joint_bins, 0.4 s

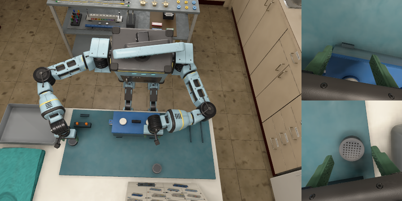R joints 110 69 -96 99 86 -79 30, 484 -424 72, 1 0 -100, 1 -100 0, 74. L joints 104 27 -79 105 82 -98 77, 462 83 126, 0 0 -100, -1 -100 0, 74. Torso joints 419. Base. Camera 892 14 1358, -48 4 -88, -2 100 5

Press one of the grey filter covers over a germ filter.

128 128 128 128 128 128 128 172 128 113 123 51 120 145 66 172 129 128 128 128
